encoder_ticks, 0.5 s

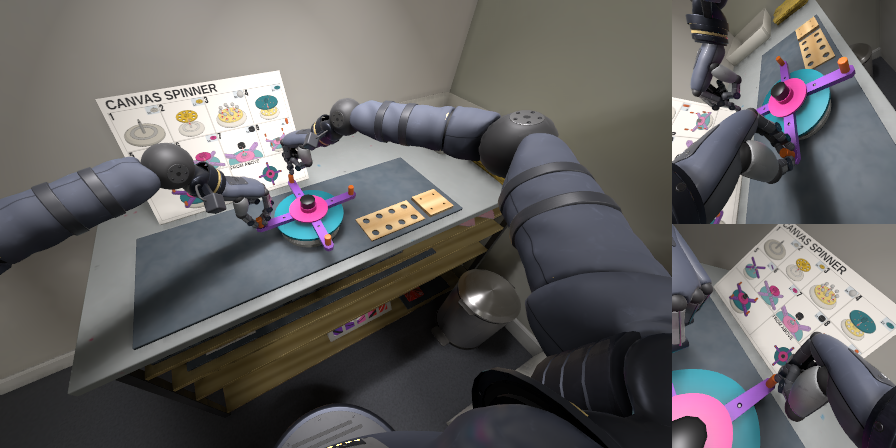R joints 94 32 -102 70 110 -33 -11, 701 -94 958, 11 21 -97, 73 64 22, 0, tips 21 44 81, 18 46 124, 6 44 75, -10 40 66, -22 39 59. L joints 87 31 -91 91 91 -50 -6, 565 16 933, 1 -1 -100, -42 91 -2, 6, tips 15 -36 124, 23 -55 125, 6 -58 124, -10 -43 56, -22 -42 50. Torso joints 650. Base. Camera 123 -25 1361, 64 -22 -74, -32 -95 0
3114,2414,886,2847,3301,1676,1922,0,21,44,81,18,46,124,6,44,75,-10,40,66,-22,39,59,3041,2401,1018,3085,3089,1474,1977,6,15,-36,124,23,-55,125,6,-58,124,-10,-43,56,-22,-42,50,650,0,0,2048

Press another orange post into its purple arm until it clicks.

3107,2410,892,2835,3308,1672,1910,0,21,44,81,17,47,125,6,44,75,-10,40,66,-22,39,59,3033,2397,1013,3078,3087,1477,1972,0,17,-51,119,22,-49,123,6,-52,122,-10,-43,56,-21,-42,50,649,0,0,2048
